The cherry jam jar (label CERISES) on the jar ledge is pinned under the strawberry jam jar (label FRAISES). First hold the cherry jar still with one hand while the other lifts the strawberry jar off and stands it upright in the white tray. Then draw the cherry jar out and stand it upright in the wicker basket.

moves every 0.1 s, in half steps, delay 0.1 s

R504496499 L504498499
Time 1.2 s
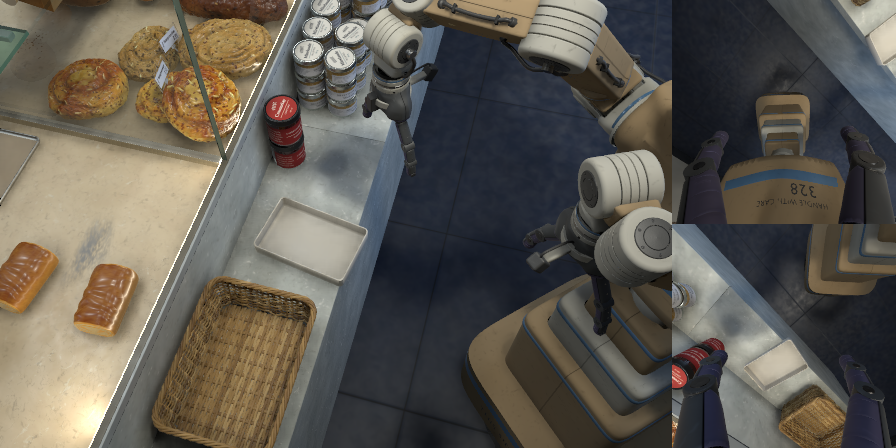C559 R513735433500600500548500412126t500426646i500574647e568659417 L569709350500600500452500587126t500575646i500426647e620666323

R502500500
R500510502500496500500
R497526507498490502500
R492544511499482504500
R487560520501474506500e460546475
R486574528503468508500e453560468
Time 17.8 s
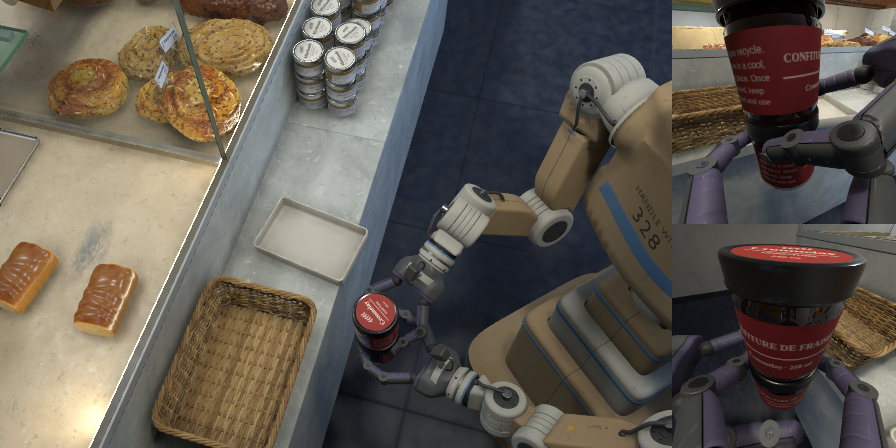C559 R507774359439547437428500570063t500459645i500539646e590784422 L508779357420516557558500581086t500561646i500458647e606734299

Lt500472499i500532493
Lt500463495i500548483
Lt500468494i500548480
Lt500464491i500552476
Li500553476
R504492501
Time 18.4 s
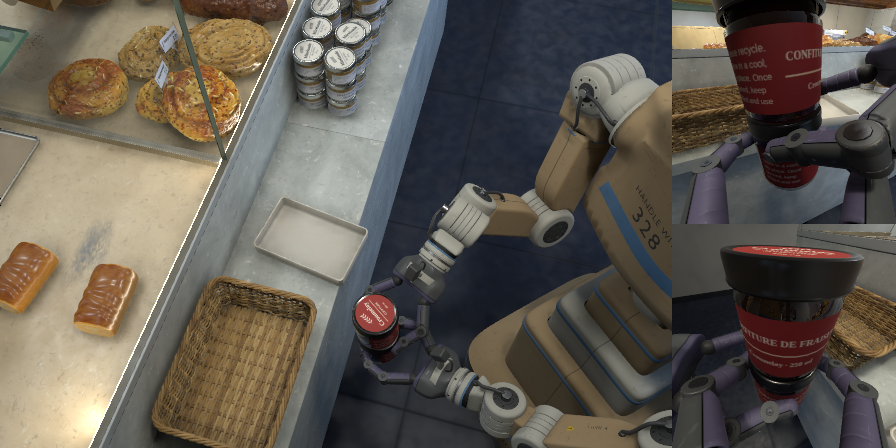C559 R508774359439547437428500570063t500459645i500539646e590784421 L508779357420516557558500581064t500544646i500463646e606734299

Lt500465491
hold
hold
R502492502
hold
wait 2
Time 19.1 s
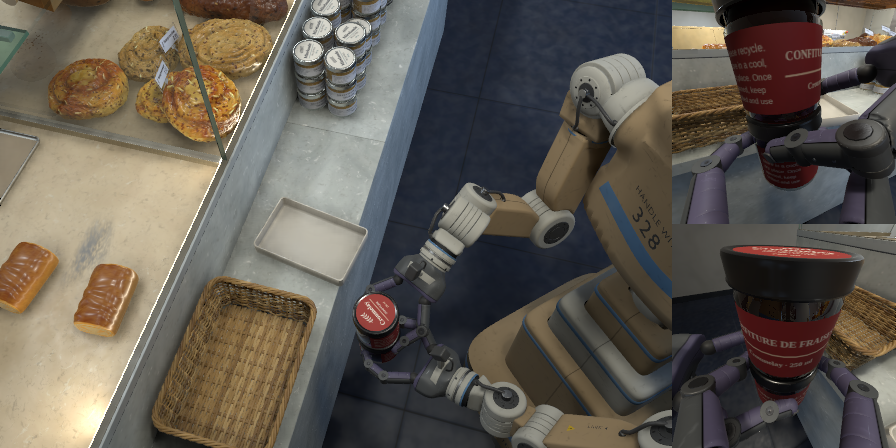C559 R508774359439547437428500570063t500459645i500539646e590784421 L508779357420516557558500581064t500544646i500463646e606734299

Rt500536490i500449479
R502496500t500518497i500473494
Rt500499500i500500501
Rt500498500i500502500
Rt500496500i500504500
Rt500490500i500511499
Rt500485500i500516499
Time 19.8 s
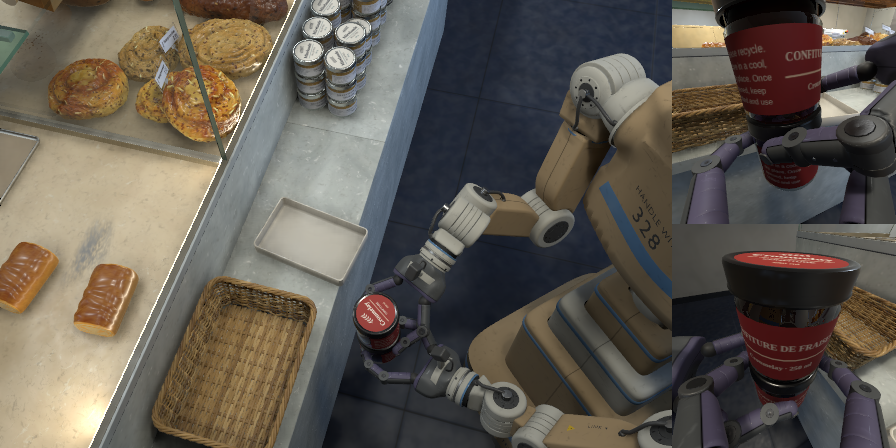C559 R508773359438547437428500570071t500455645i500543647e590784421 L508780357420517557558499581064t500544646i500463646e606734299

Rt500489500i500512500
Rt500496500i500505500
L502490500
hold
hold
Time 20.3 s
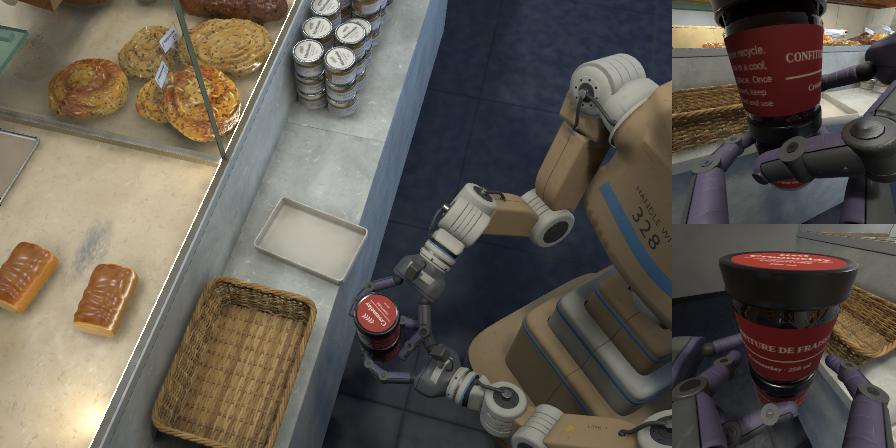C559 R508774359438547437428500570096t500443646i500556646e590784421 L508779357420516557558500581064t500544646i500463646e606734299

hold
hold
hold
R502492500
R500482498496500503500
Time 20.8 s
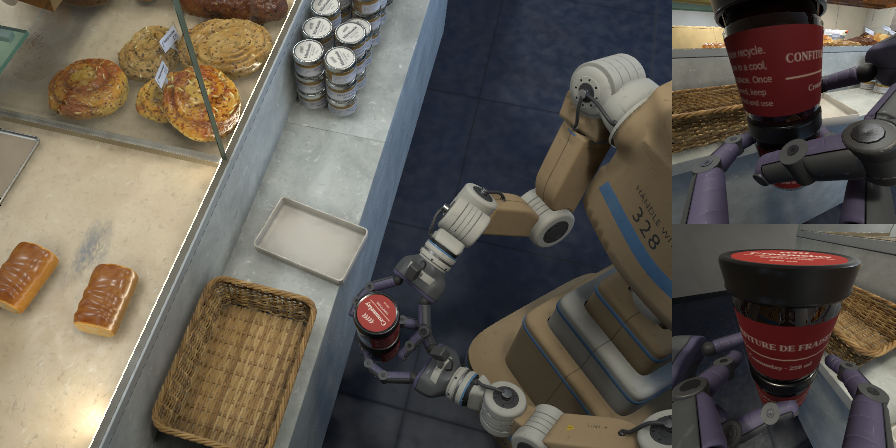C559 R508774359438547437428500570096t500444646i500556646e590784421 L508779357420516557558500581064t500544646i500463646e606734299

R497466496495500507500
R500450498491502509500e478496503
R502440498489502510500e472492500
R502436500489500510500e466490501
R500446500491500509500e468488501
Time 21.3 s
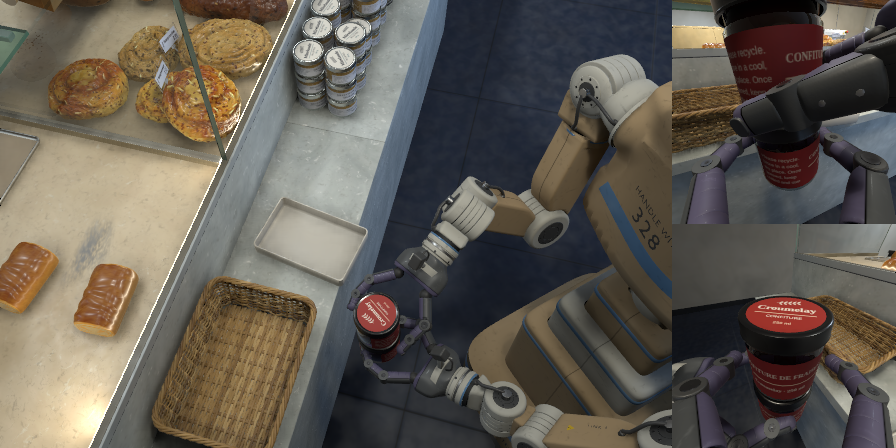C559 R507763358435539434429500570096t500444646i500556646e587783420 L508779357420516557558500581064t500544646i500463646e606734299

R500460500495500507500e478492499
R502476500496500503500e489494493
hold
hold
R504494499t500503500i500498500
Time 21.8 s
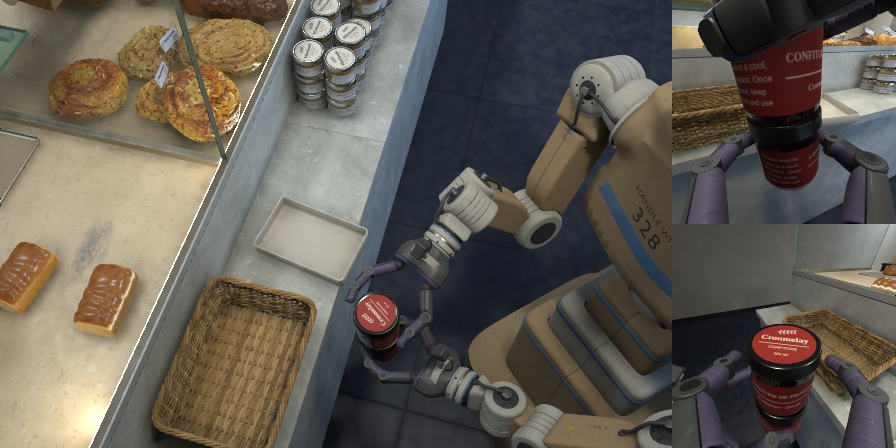C559 R507757358434534433429500570096t500444646i500556646e583782419 L508779357420516557558500581064t500544646i500463646e606734299

R506492501500498502500t500509500i500494500e492496497
R509490505t500508500e487492494
Rt500503500i500494500e487492494
Ri500494500
Rt500499500i500494500
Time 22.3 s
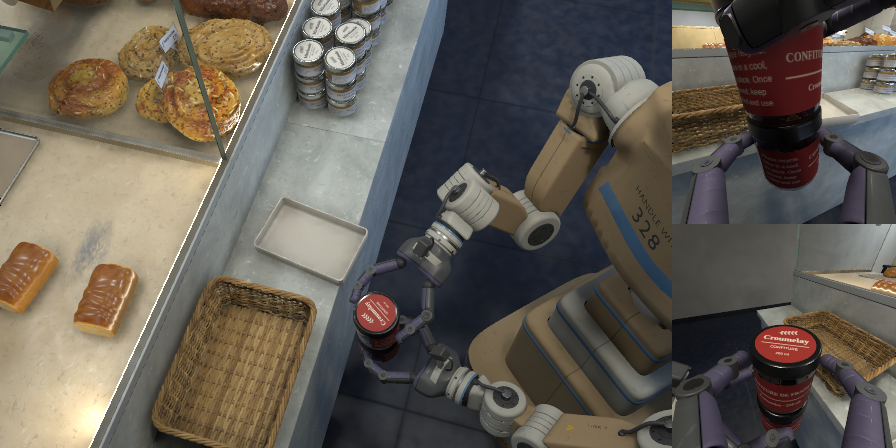C559 R507756359434534433428500570082t500451646i500550646e582781418 L508779357420516557558500581064t500544646i500463646e606734299

Rt500502500i500494500
Rt500504500i500494500
Rt500504500i500494500
Rt500503500i500495500
Rt500503500i500495500
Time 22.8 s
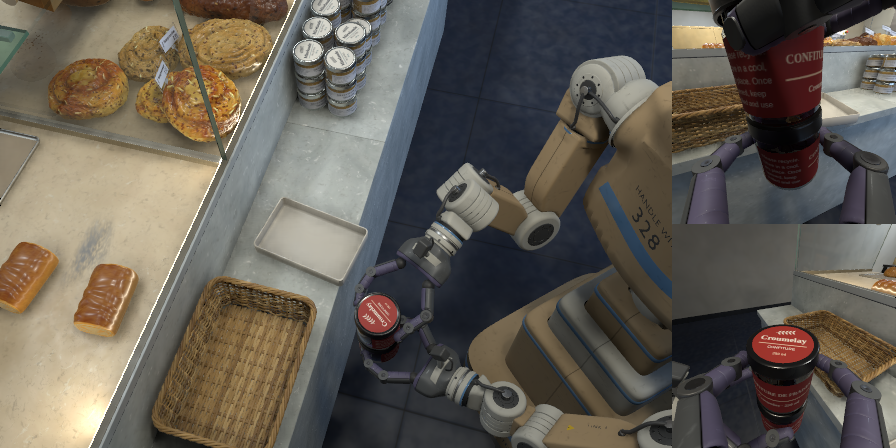C559 R507756359434534433428500570071t500454646i500541646e582781418 L508779357420516557558500581064t500544646i500463646e606734299

Rt500504500i500495500
Rt500501500i500498500
Rt500515499i500479497
Rt500529495i500460488
Rt500539490i500448478
hold
Rt500539488i500447476
R502492502
R504482501500498500500e480484485
R503472504500500500500e462472475
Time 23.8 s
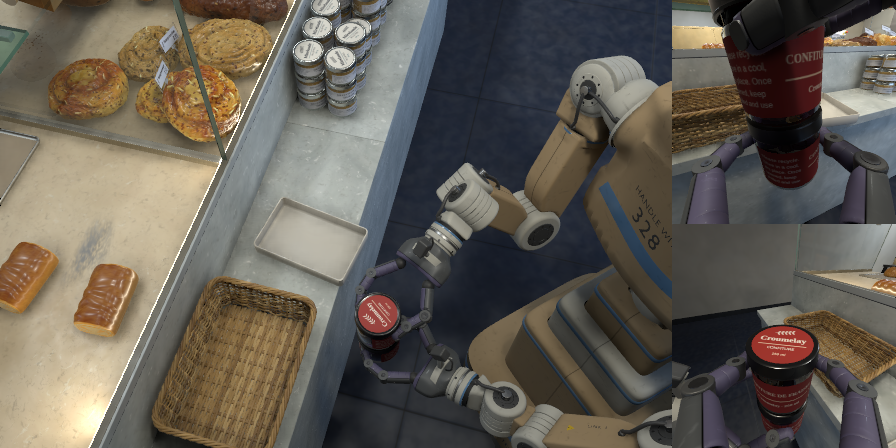C559 R507756358434534433428500570063t500458646i500538646e582781418 L508779357420516557558500581064t500544646i500463646e606734299

R493468519500502502500e434472507
R485472534500506502500e399476585
R479478549500506500500e391474631
R470490571500510500500e421476640
R460496588498512500500e460484633
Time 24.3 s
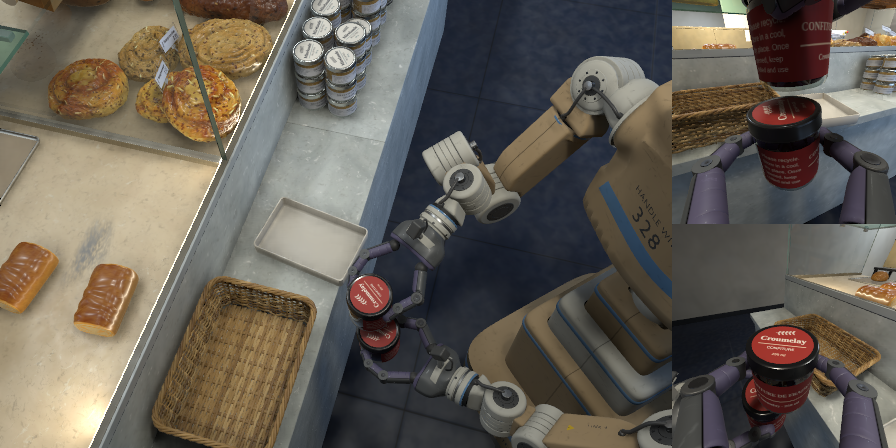C559 R503751366432533435431499572063t500458646i500538646e564775430 L508779357420516557558500581064t500544646i500463646e606734299

R455502597498516502500e496498616
R455508599498518502500e526514581
R457516597499520504500e551530549
R457524595499522504500e565538529
R457532595499524504500e571540514
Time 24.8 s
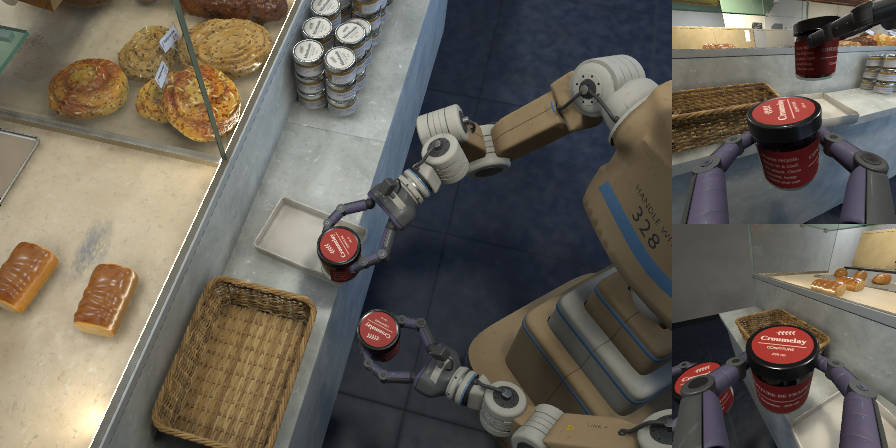C559 R491754391422531446443500582063t500458646i500538646e564775455 L508779357420516557558500581064t500544646i500463646e606734299

R457536593497526505500e570536508
R460540587497526505500e564530509
R465546580499524504500e557522504
R473552564498520502500e550520493
R481556549500516502500e544518486
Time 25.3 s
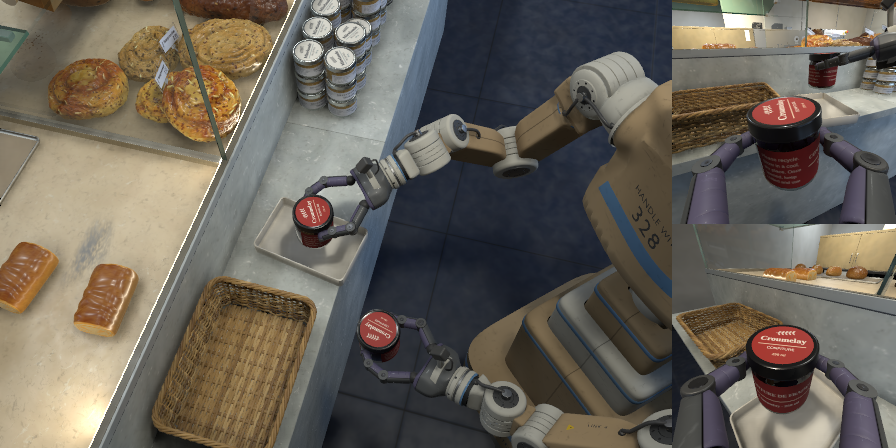C559 R479766414412527462460500592063t500458646i500538646e581783460 L508779357420516557558500581064t500544646i500463646e606734299

R491546525500510502500e532512485
R499530508
R504512499
R504502499
hold
